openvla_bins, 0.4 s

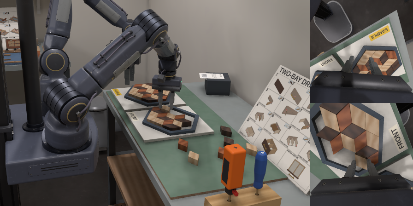R 45 11 1681, -3 92 38, -98 -10 18, 33. L -109 -99 1797, -3 93 38, 27 -36 90, 46. Base. Camera 707, 3 -92 -38

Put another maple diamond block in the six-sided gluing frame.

125 129 128 128 128 128 107 128 128 128 128 128 128 107 128 128 128
